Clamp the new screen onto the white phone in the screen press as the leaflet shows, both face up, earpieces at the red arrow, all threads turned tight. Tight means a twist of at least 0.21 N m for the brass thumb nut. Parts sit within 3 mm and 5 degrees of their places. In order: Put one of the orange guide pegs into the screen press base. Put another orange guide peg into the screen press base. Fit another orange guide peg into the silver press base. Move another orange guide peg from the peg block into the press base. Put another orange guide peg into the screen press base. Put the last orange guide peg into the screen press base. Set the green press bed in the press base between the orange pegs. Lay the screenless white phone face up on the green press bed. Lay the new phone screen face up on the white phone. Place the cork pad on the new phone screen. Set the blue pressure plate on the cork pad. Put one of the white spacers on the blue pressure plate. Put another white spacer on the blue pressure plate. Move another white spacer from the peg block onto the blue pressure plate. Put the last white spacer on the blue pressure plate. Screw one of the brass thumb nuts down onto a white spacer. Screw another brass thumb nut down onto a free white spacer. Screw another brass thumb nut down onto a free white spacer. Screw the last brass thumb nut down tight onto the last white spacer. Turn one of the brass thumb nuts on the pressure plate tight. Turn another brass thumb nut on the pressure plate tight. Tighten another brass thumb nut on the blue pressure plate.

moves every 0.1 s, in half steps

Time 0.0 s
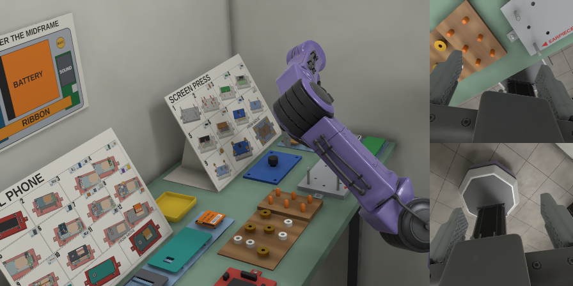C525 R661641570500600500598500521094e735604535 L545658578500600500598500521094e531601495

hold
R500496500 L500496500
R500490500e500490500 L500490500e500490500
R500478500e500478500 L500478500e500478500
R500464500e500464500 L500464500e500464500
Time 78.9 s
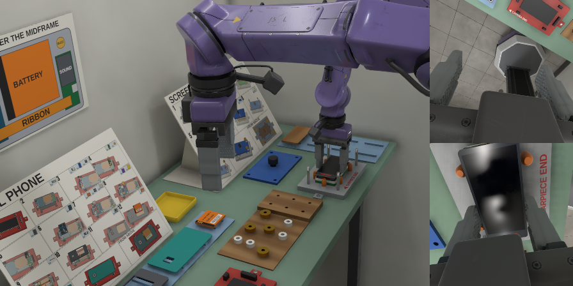C525 R566690597500600500585500447057e583554582 L490604444500600500523500597094e559546395

hold
hold
hold
hold
R501500498
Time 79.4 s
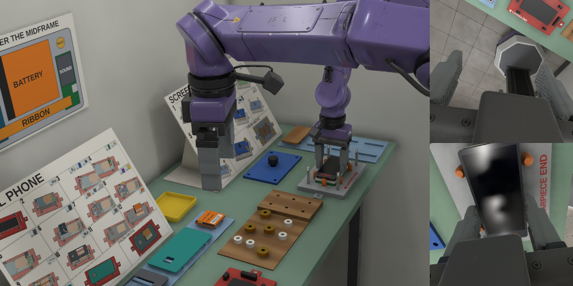C525 R566690597500600500585500447057e583554582 L490604444500600500523500597094e559546395

R501502498
R500506500
R500506500
R500506500
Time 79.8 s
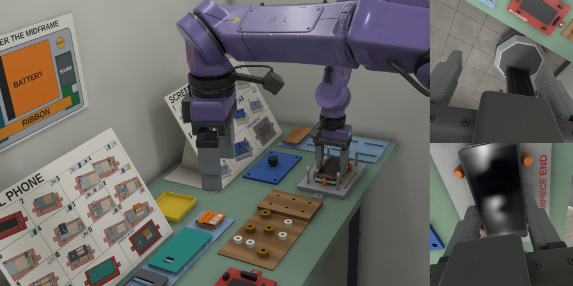C525 R566690597500600500585500447057e583554582 L490604444500600500523500597094e559546395

R500506500
hold
R500506500
hold
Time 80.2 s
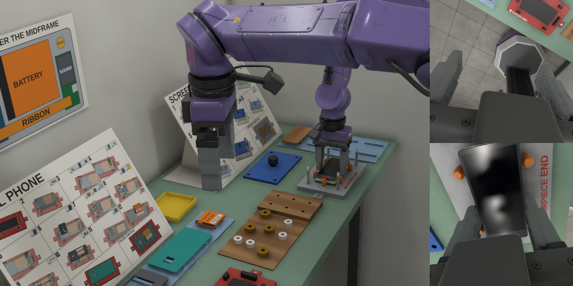C525 R566691597500600500585500447057e582555583 L490604444500600500523500597094e559546395

hold
hold
hold
R500500500500500500510
R500500500500500500509
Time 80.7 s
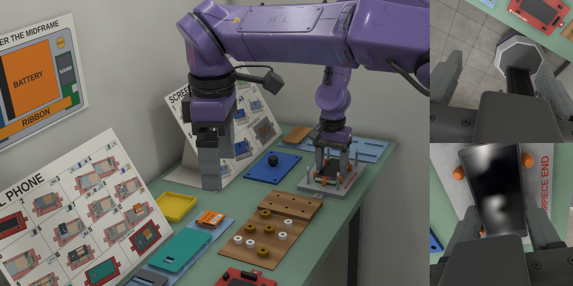C525 R566692597500600500585500447067e582555583 L490604444500600500523500597094e559546395

hold
hold
R500496500
R500478503
R498456509
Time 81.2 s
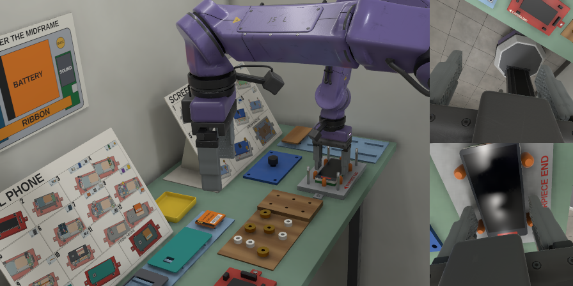C525 R566690597500600500585500447066e583555582 L490604444500600500523500597094e559546395

R491438538
R483430571
R474440606e544484529
R471456629
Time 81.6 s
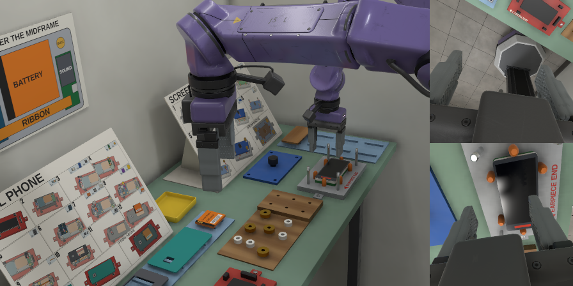C525 R563680608499600500585500447066e588549583 L490604444500600500523500597094e559546395

R468474642
R467488647
R467494647
R466498645
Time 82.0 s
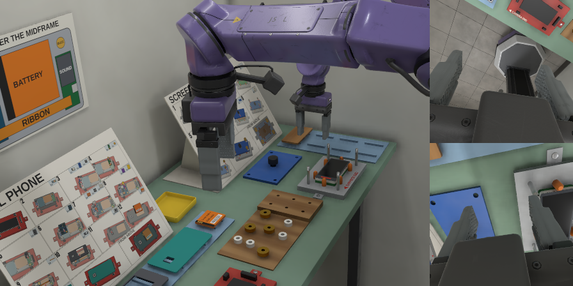C525 R558678630500600499585500447066e592555592 L490604444500600500523500597094e559546395

R466502645502502501500
R464510644
R465524640
R468538630
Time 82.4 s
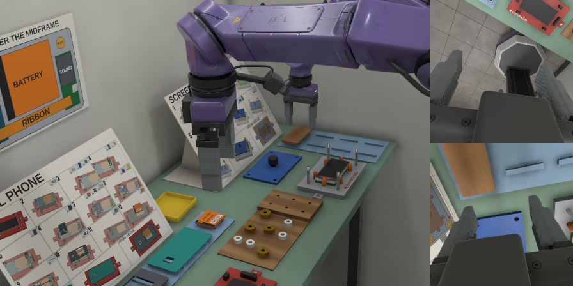C525 R552680653500600499585500447066e591568601 L490604444500600500523500597094e559546395

R477548601
R486552567
R493540535
hold
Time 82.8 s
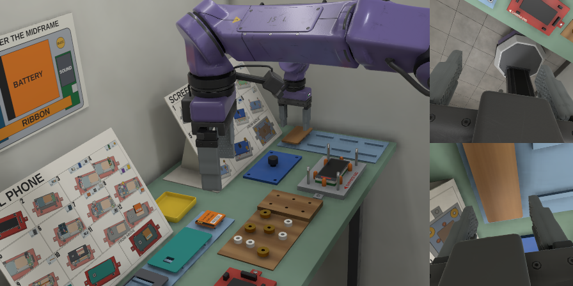C525 R550687664500600500585500447066e590585606 L490604444500600500523500597094e559546395

R498510503
R497504500500500500500
hold
hold
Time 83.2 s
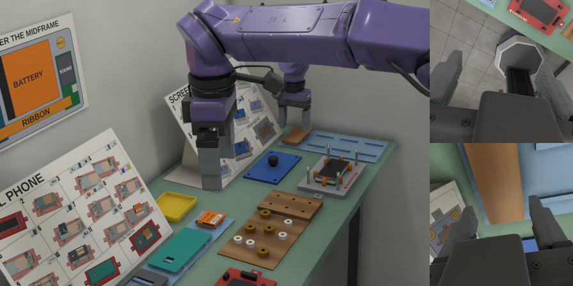C525 R550688664500600500585500447066e589587606 L490604444500600500523500597094e559546395

hold
R505504504
R508510509500498500500
R510516510
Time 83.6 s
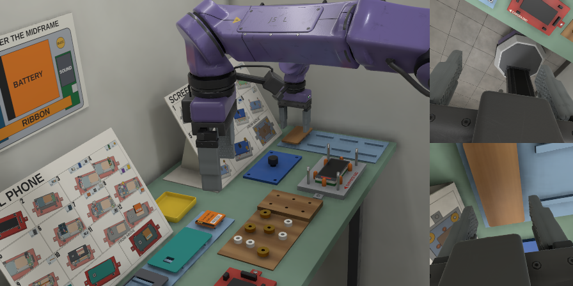C525 R550689665500600500585500447066e590588606 L490604444500600500523500597094e559546395

R505518506
R502522504
R500524500
R500526500
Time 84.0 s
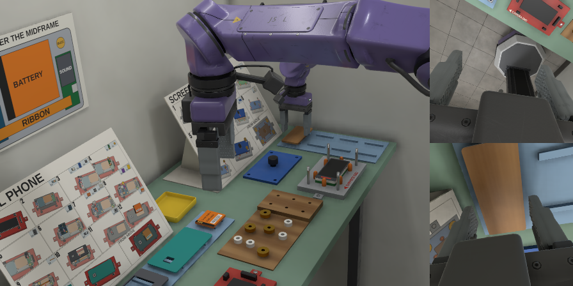C525 R551692666500600500585500447066e590592606 L490604444500600500523500597094e559546395

R500524500
R500520500
R500514500
hold
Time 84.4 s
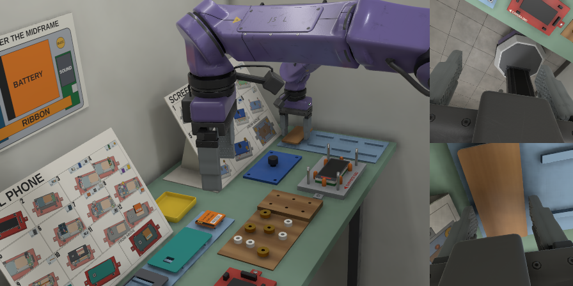C525 R551696666500600500585500447066e589595606 L490604444500600500523500597094e559546395

hold
hold
R500500500500500500485
hold
hold
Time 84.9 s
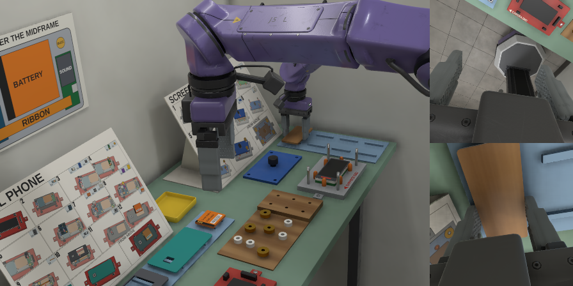C525 R551696665500600500585500447057e589595606 L490604444500600500523500597094e559546395

hold
hold
R500500500500500500494
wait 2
R500478500
R500452500
R500414500
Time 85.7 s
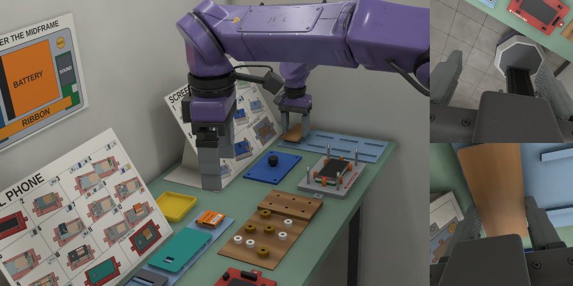C525 R551692666500600500585500447057e589593606 L490604444500600500523500597094e559546395

R502390494
R507388468
R516406434
R526438398e524370463
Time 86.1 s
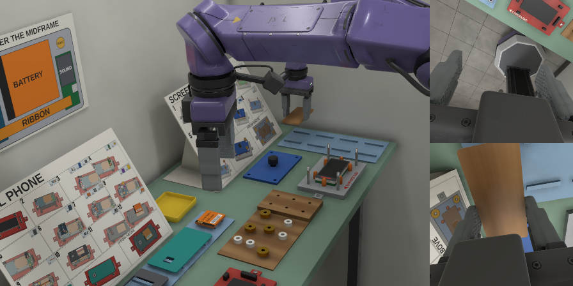C525 R551676660499600500585501447057e592576604 L490604444500600500523500597094e559546395

R532466373
R535486360
R537496354
R537500351
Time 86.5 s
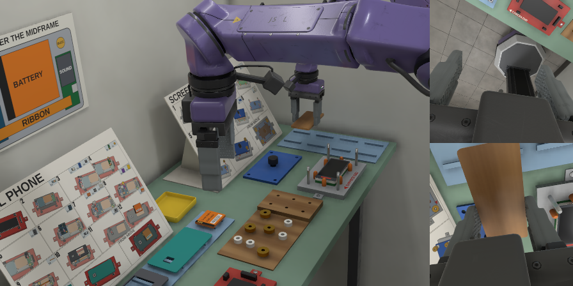C525 R556673639499600500585501447057e594558597 L490604444500600500523500597094e559546395

R537500351
R535500350
R535500350
R535502350
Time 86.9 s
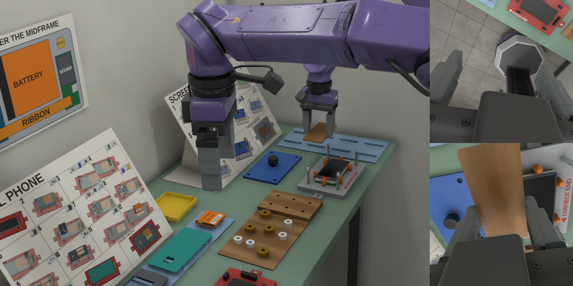C525 R561673616500600500585500447057e593548586 L490604444500600500523500597094e559546395

R535510357
R528542385
R520576419
R513592454
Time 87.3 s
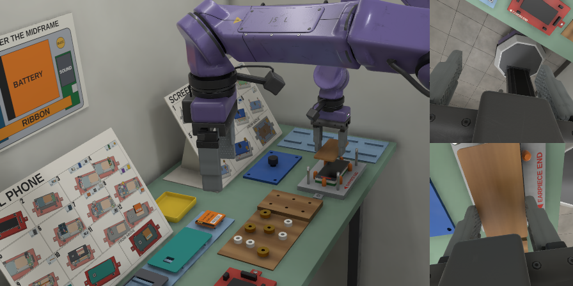C525 R565680598500600500585500447057e589545578 L490604443500600500523500597094e559546395

R506584479
R502556494
R502530497
R501510498502500501500
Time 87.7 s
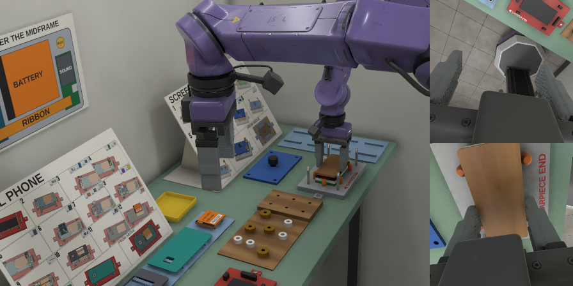C525 R566689597500600499585500447057e584553582 L490604444500600500523500597094e559546395

hold
hold
hold
hold
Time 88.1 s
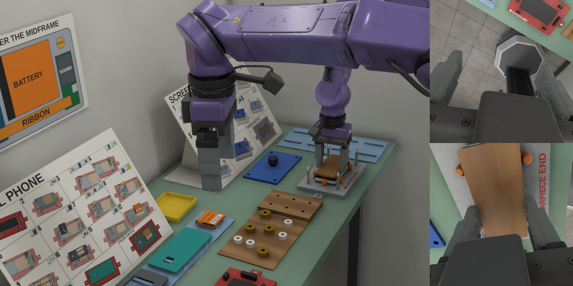C525 R566689596500600500585500447057e583553582 L490604444500600500523500597094e559546395

R500502500
hold
R501504498
R500506500
R502508501
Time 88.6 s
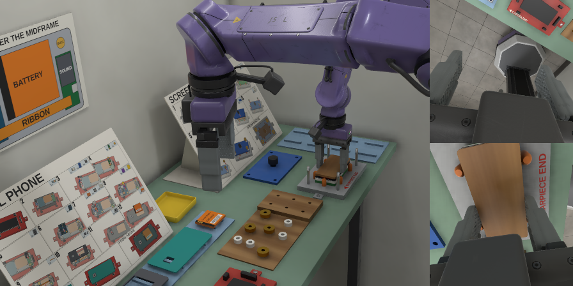C525 R566690596500600500585500447057e583554582 L490604444500600500523500597094e559546395

R500508500
hold
R500504500
hold
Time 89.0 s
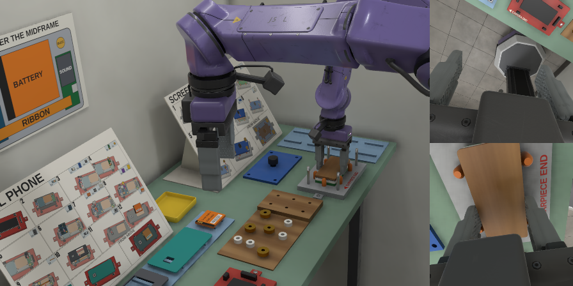C525 R566691596500600500585500447057e583554582 L490604444500600500523500597094e559546395

hold
R500502500500500500510
R500502500500500500509
hold
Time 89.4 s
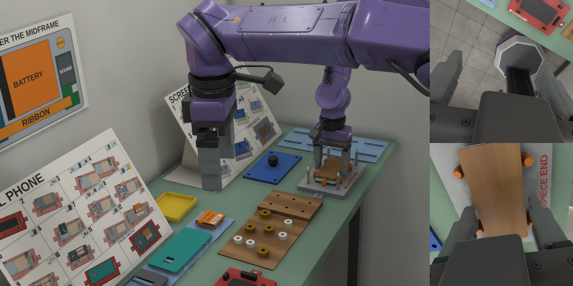C525 R566691596500600500585500447066e583555583 L490604444500600500523500597094e559546395

hold
R500496500
R496484502
R487470510500500500493
R462468526e509486495
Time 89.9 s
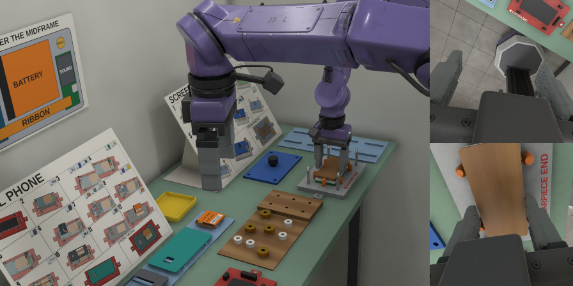C525 R565688597500600500585500447059e584553582 L490604444500600500523500597094e559546395

R434472543500500500493e500500503
R410482557
R397490567500500500494
R392496571
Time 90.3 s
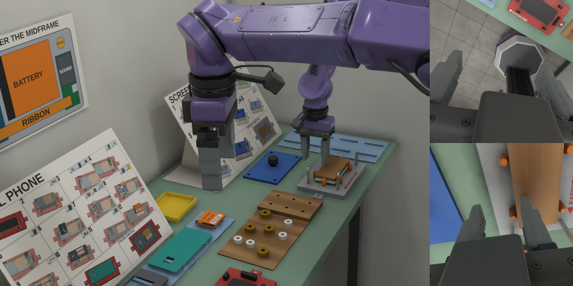C525 R553686605500600500585500447046e582555583 L490603444500600500523500597094e559545395

R391498572
R393498569
R399498566
R414498555
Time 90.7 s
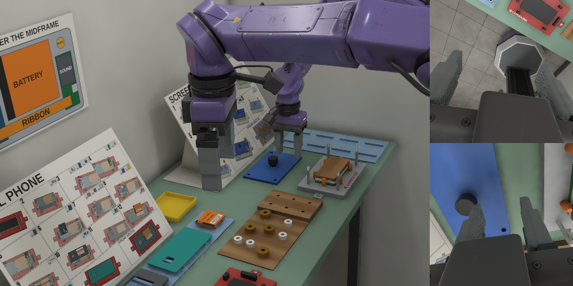C525 R537686616500600500585500447046e577564585 L490604444500600500523500597094e559545395

R434500543
R459500527
hold
hold
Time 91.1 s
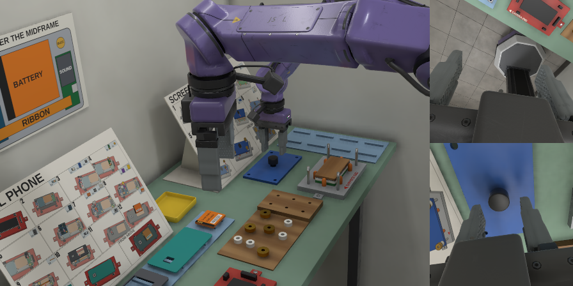C525 R528686621500600500585500447046e575570586 L490604444500600500523500597094e559545395

hold
hold
hold
R500512503
R500524503
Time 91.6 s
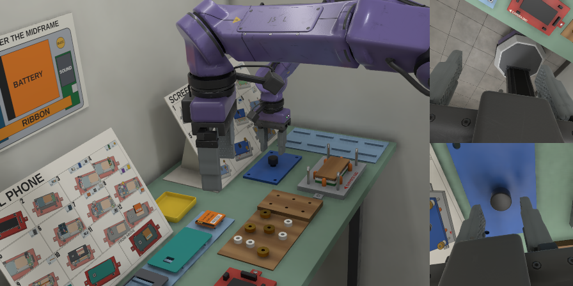C525 R528686622500600500585500447046e575570586 L490604444500600500523500597094e559545395

R500534503
R499538502
R500540500
R500538500
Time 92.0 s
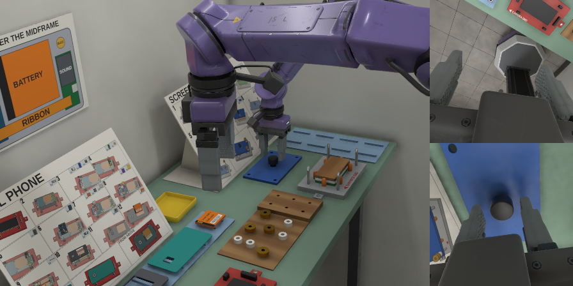C525 R528691622500600500585500447046e573575587 L490604444500600500523500597094e559545395

R500530500
R500520500
hold
R500504500
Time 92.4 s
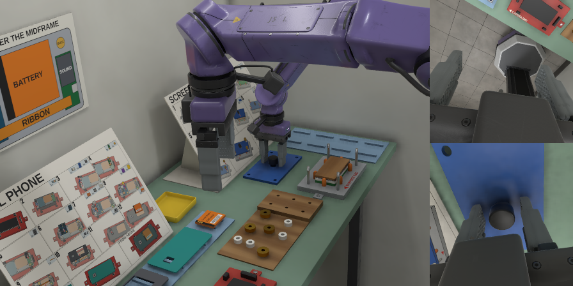C525 R528695622500600500585500447046e573578587 L490604444500600500523500597094e559545395

hold
R500500500500500500460
R500500500500500500460
R500500500500500500460
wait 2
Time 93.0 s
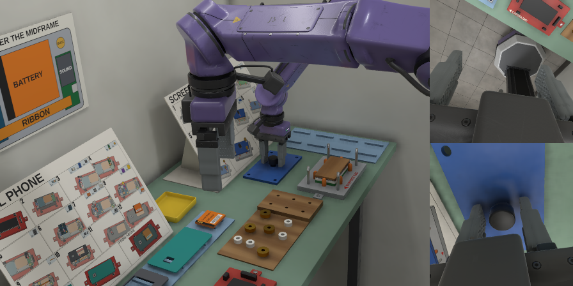C525 R528696622500600500585500447031e573578588 L490604444500600500523500597094e559545395

R500500500500500500460
R500500500500500500490
R500500500500500500490
R500500500500500500490
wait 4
R500480500
R500456500
R500420500
